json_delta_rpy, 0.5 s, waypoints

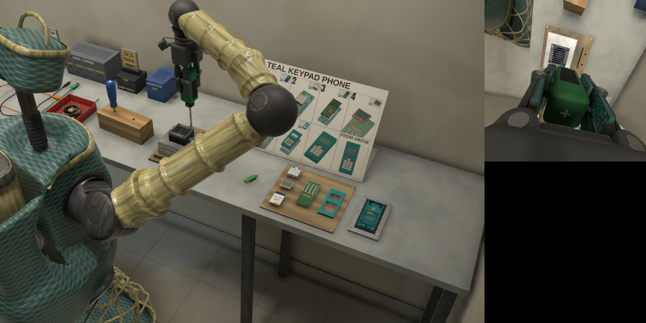R 520 -100 277, 1 2 -100, 99 13 1, 42. Base. Camera -521 -1081 1192, 61 45 -65, 60 -80 1

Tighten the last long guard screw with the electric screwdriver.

{"arm": {"position": {"x": -11.3, "y": 7.1, "z": 27.3}, "rotation": {"roll": 0.4, "pitch": -0.3, "yaw": 2.8}, "grip": 0.26}}
